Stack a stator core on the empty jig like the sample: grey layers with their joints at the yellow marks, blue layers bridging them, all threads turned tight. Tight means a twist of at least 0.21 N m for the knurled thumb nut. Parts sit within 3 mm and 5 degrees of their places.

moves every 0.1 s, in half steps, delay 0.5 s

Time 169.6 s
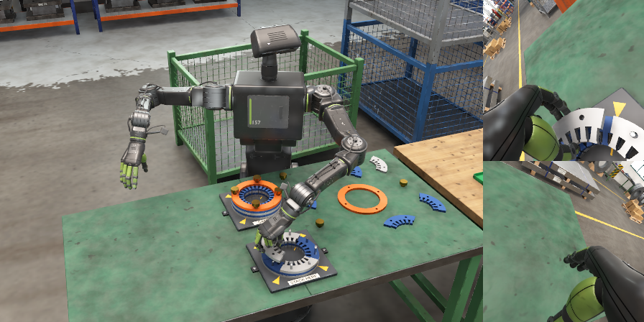C531 R403761643500600500475500403096t515488623i521606624m504606625r487607622l472604602e403720743 L525781569499600501594501535041t515484625i524428625m507428625r490458556l478458551e601723627

L502506501t503474494i498512497r500499499
L502506501
L502506501
L503506503
L503508503
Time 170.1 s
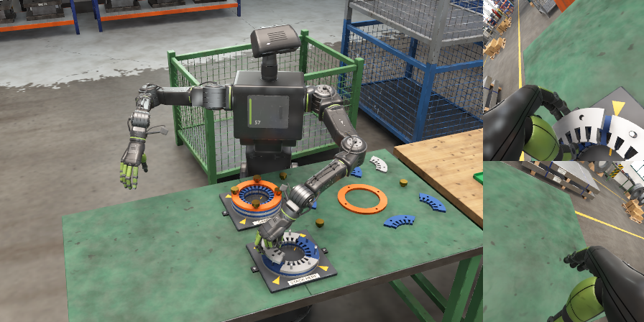C531 R403761643500600500475500403096t515488623i521606624m504606625r487607622l472604602e403720743 L525783569499600501594501535041t515484625i524428625m507428625r490458556l478458551e601724628

L503508503
L502506501498498499500
L502506501
L503506503500500500500
L503506503
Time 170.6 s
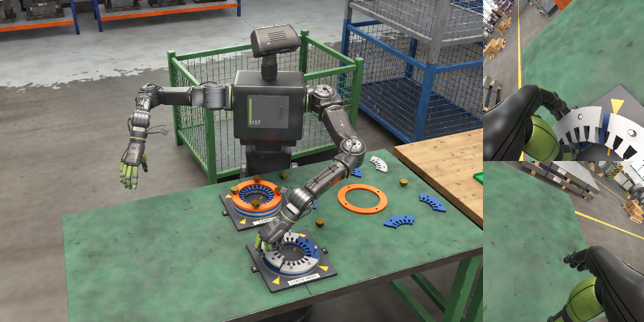C531 R403761643500600500475500403096t515488623i521606624m504606625r487607622l472604602e403720743 L526786569499600501594500535041t515484624i524428625m507428625r490457556l478458551e600726628

L502506501
L502506501
L502504504
L502500501
L502498501
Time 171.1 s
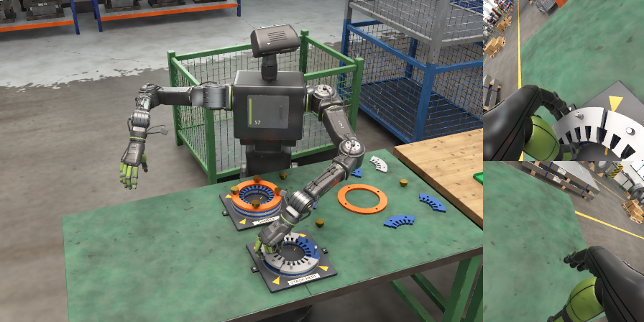C531 R403761643500600500475500403096t515488623i521606624m504606625r487607622l472604602e403720743 L526789569500600501593500536041t515484624i524428625m507428625r490457556l478458551e600727628

hold
Lt501475495m500511497
Lt501481497i499509499m500509498
Lt500493499i500503499m500503499
Lt500501500i500499500m500499500
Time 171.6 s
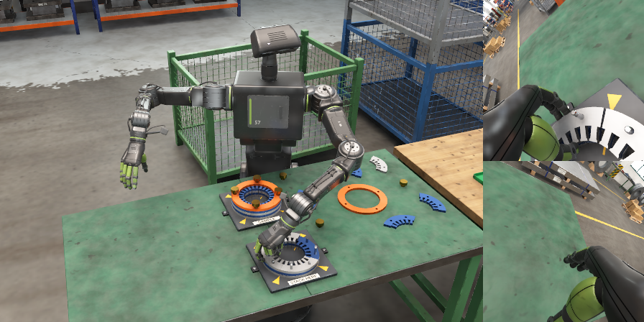C531 R403761643500600500475500403096t515488623i521606624m504606625r487607622l472604602e403720743 L525791569500600501593500536041t515484624i524428625m507428625r490457556l478458551e599728628

Lt500503500i500497500m500497500
Lt500504500i500495500m500495500
Lt500507500i500490500m499490500r500502504l501502503
Lt500503500i500492500m499492500r500501504l500501502
Lr500502507l500502505
Lt500498500m500499500
Lr500500503
L503494503r500500502l501500502
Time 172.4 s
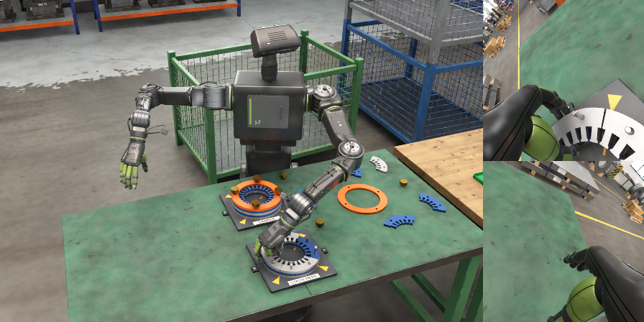C531 R403761643500600500475500403096t515488623i521606624m504606625r487607622l472604602e403720743 L525791569499600501593500536051t515489625i524423626m507423626r490457556l478458551e599728628

L503480503r500500502
L502464501l500500502
L502450501i499500500r500500501l500500502e505466494
L503446503r500500501e507468495
L503454503e505476497
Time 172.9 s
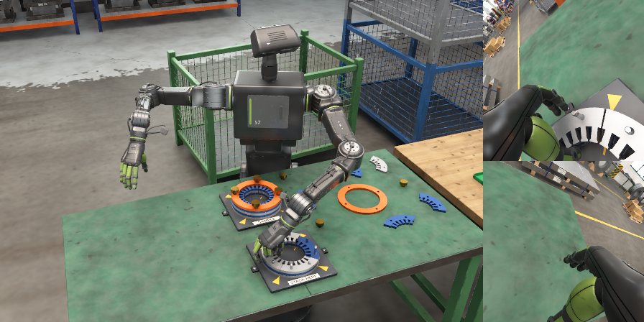C531 R403761643500600500475500403096t515488623i521606624m504606625r487607622l472604602e403720743 L525791569500600501593500536058t515490625i524416626m506416626r490459564l478461557e599728628

L503468503
L502480501
hold
hold
hold
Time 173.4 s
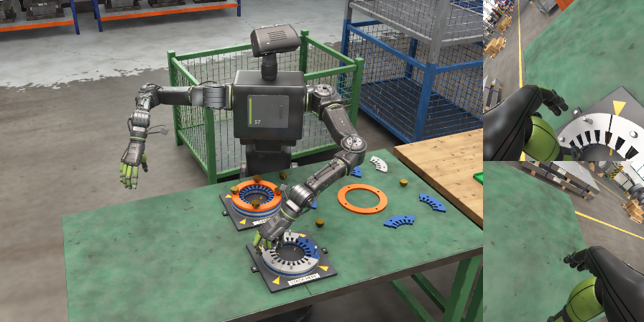C531 R403761643500600500475500403096t515488623i521606624m504606625r487607622l472604602e403720743 L525780569500600501593500536058t515490625i523416626m506416626r490460566l478461560e602721627

B498501502
B492505509
B482509520
B473514530
B465518539
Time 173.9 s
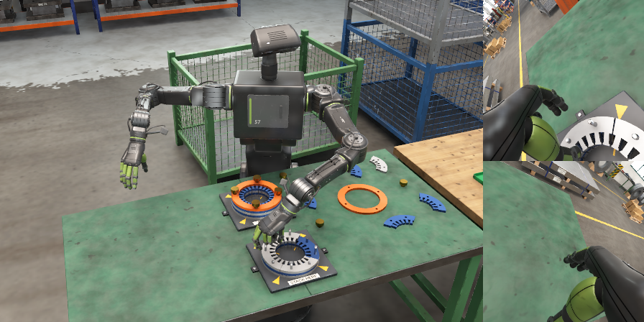C531 R403761643500600500475500403096t515488623i521606624m504606625r487607622l472604602e403720743 L525777569500600501593500536058t515490625i523416626m506416626r490460566l478461560e602720627

B457522547
B451525554
B446527559
B443527562
B441528564
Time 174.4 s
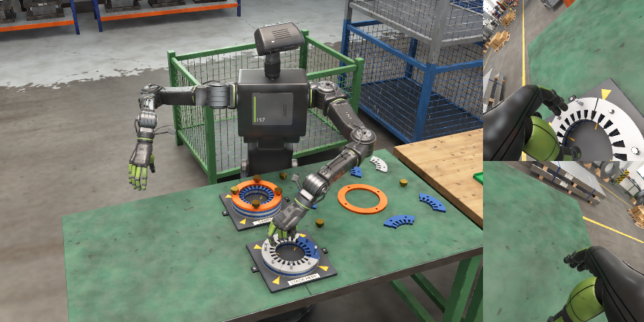C531 R417761643500600500484500401096t515488623i521606624m504606625r487607622l472604602e408720743 L545777580500600501590500543058t515490625i523416626m506416626r490460566l478461560e617720645

B441528565
B442528564
B445527561
B449525556
B455522550
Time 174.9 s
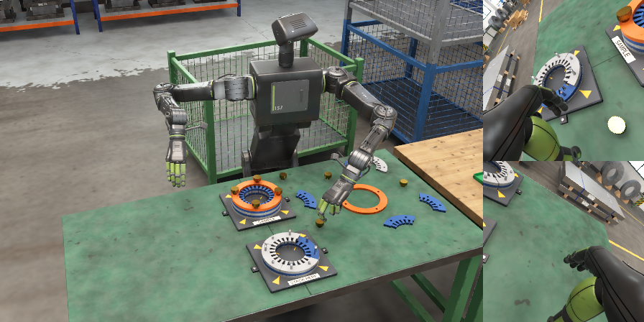C531 R452761649500600500507500400096t515488623i521606624m504606625r487607622l472604602e420720744 L591777616499600501578500563058t515490625i523416626m506416626r490460566l478461560e646720696

B462519542
B469516533
B478512524
B487507515
hold
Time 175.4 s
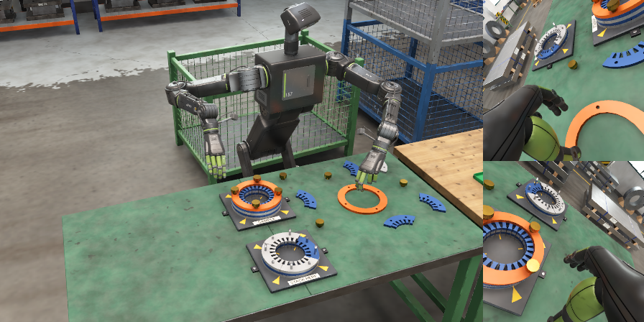C531 R484761663500600500529500404096t515488623i521606624m504606625r487607622l472604602e432720747 L627777662499600500562500579058t515490625i523416626m506416626r490460566l478461560e662720751

hold
L510508519500510500500 B500500500
L520512547500522500500
L530514569500528500500
L533516578502534501500
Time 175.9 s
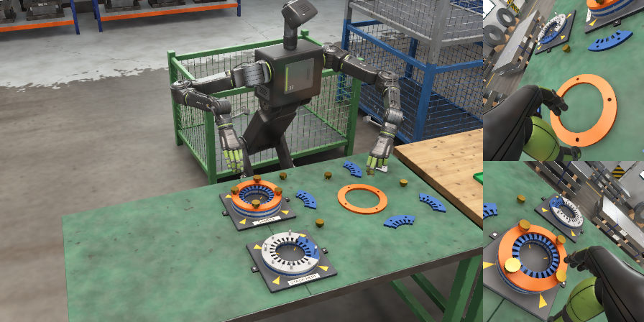C531 R495761670500600499537499407096t515488623i521606624m504606625r487607622l472604602e436720750 L637776681499600500555501584058t515490625i523416626m506416626r490460566l478461560e665720772

L534518577502536501500
L531520574502536501500
L531522574502536501500
L532520576502536501500e518508540
L534518577502534501500e518502540
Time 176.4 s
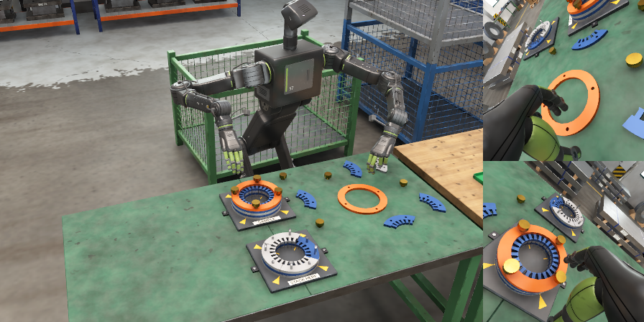C531 R495761669500600500537499407096t515488623i521606624m504606625r487607622l472604602e436720750 L643780693499600500571500570058t515490625i523416626m506416626r490460566l478461560e671724781

L534518577500534500500
L532520576501536498500
L530520569503534500500
L522520551502524501500
L514520533500514500500
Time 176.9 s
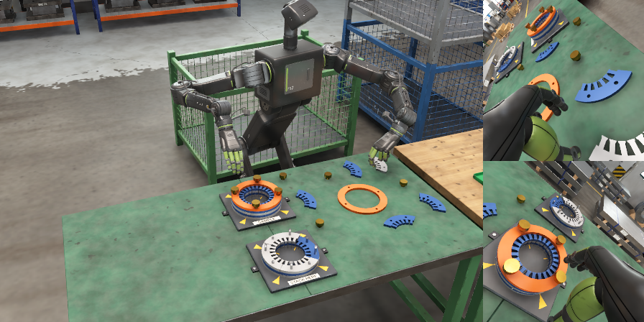C531 R495761669500600500537500407096t515488623i521606624m504606625r487607622l472604602e436720750 L652786713499600500590501543058t515490625i523416626m506416626r490460566l478461560e677727794

L507512517
hold
hold
hold
L497514503503498503500
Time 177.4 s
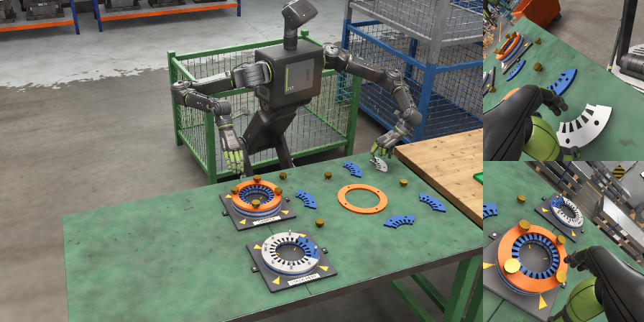C531 R495761669500600500537500407096t515488623i521606624m504606625r487607622l472604602e436720750 L659792729499600500598501518058t515490625i523416626m506416626r490460566l478461560e679729802

L496530505503496505500
L498534506502496504500
L499526504
L500518503
L500510503
L500506503
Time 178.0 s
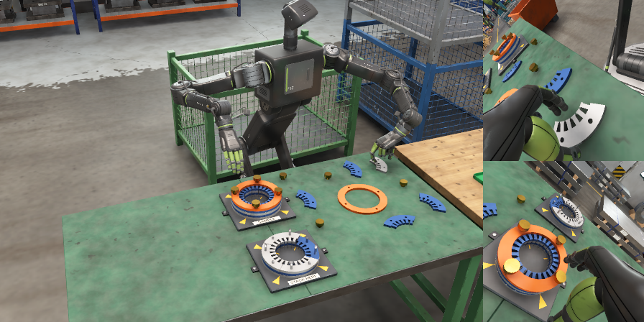C531 R495761669500600500537500407096t515488623i521606624m504606625r487607622l472604602e436720750 L658795730498600502598502519058t515490625i523416626m506416626r490460566l478461560e678732801

hold
Lt499494500i500506500m500506500
Lt499488500i500512500m500512500
Li500512500m500512500
Lt499489500i500502500m500505500
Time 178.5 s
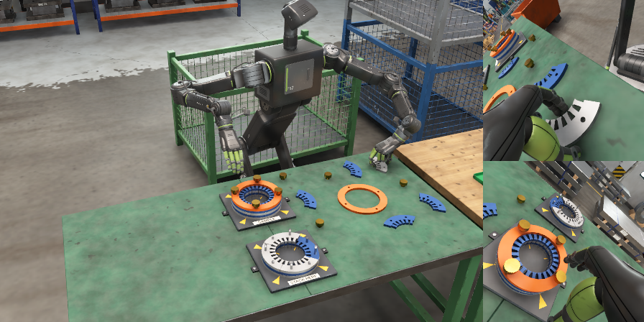C531 R495761669500600500537500407096t515488623i521606624m504606625r487607622l472604602e436720750 L658800730497600502598503520058t516490625i523416626m506417625r490460566l478461560e678734801

Lt500497499i500502499
Lt501488498i500506499m500505498r500500498l501500498
Lt501479496i499511498m500510497r500500497
Lt501476496i499511498m500510497r500500497l501500497
L499504504t501474495i499512498m499511497r500500497
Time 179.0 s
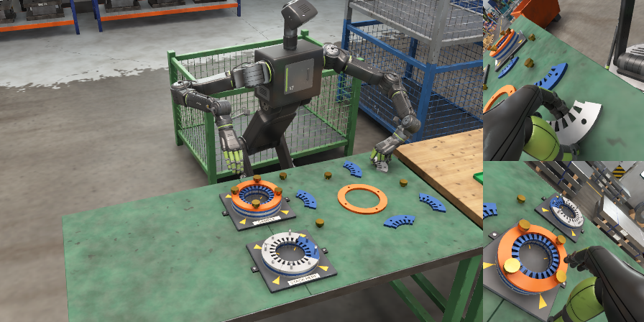C531 R495761669500600500537500407096t515488623i521606624m504606625r487607622l472604602e436720750 L658799730497600502598502520046t515486625i524425626m506425626r490460566l478461560e678734801

L499494504m499511497r500500497l501500498e503492500
L500480503t502475495r500500497l500500498
L500456500r500500497l500500498
L499434502
L499420504i499513497m500512496r500499497l500499498
L500418503
